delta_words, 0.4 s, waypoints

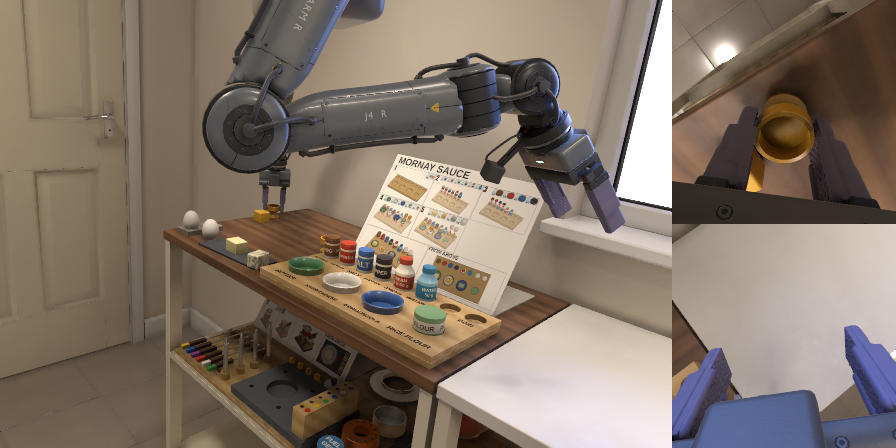R 370 158 717, 61 79 9, 25 -9 -96, 94. L -162 418 1595, 0 100 -1, 100 0 5, 42. Base. Camera 453, 2 27 96, 100 -9 0

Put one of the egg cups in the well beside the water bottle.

R right 0 L right 4 up 34 near 5 tipaway 0 close 9 B500500500
